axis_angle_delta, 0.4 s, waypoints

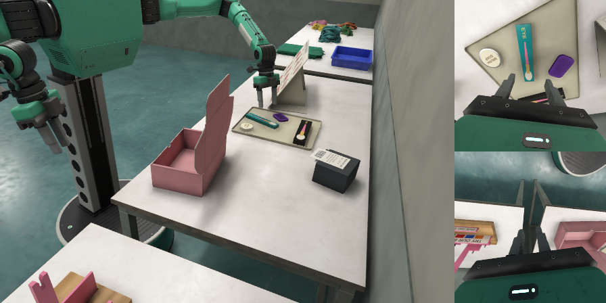R 447 -398 1023, 23 13 -97, -49 87 0, 26. L 575 446 897, 22 -8 -97, 37 93 1, 65. Base. Camera 1131 -714 1422, -46 72 -52, 82 57 5

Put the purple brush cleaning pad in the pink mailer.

right position: 0.0 0.0 0.0
left position: 2.7 8.7 -1.1; rotation: 0.02 0.23 -0.97 10.2
base: 0.0 0.0 0.0
